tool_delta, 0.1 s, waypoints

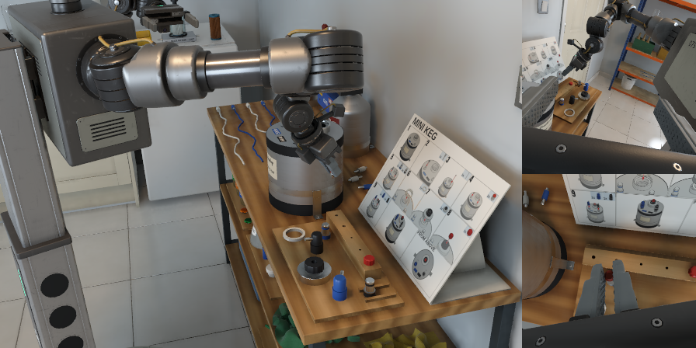R 138 622 1246, 44 84 30, 55 1 -84, 11. L -252 346 1614, 47 11 -87, -87 -7 -48, 110. Camera 833, -2 45 89, 100 5 0

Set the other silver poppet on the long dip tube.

R532397463514501479498 L500500501501500500500
